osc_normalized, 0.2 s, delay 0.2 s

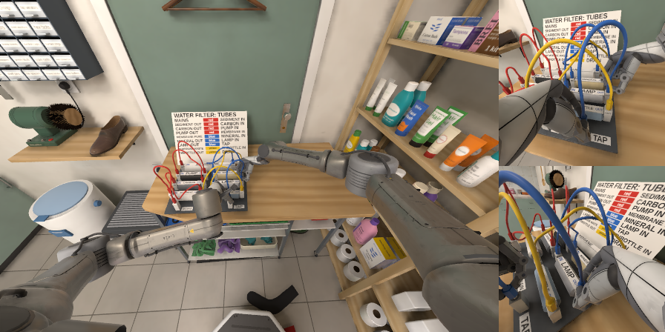R 687 79 928, -38 32 -87, 69 73 -3, 0, tips 18 39 122, 20 63 123, 7 48 67, -11 47 60. L 565 120 936, 25 -40 -88, -81 -59 4, 0, tips 18 -39 122, 20 -63 124, 7 -49 68, -11 -47 60. Base. Head 3 43. Camera 137 6 1534, 73 4 -69, 6 -100 0

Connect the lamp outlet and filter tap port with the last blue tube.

[-0.001, 0.000, -0.014, 0.000, 0.000, 0.000, 1.00, 0.000, 0.000, 0.000, 0.000, 0.000, 0.000, 0.000, 0.000, 0.000, 0.000, 0.000, 0.000, 0.000, 0.000, 0.000, 0.000, 0.000, 0.000, 1.00, 0.000, 0.000, 0.000, 0.000, 0.000, 0.000, 0.000, 0.000, 0.000, 0.000, 0.000, 0.000, 0.000, 0.000, 0.000, 0.000, 0.000]
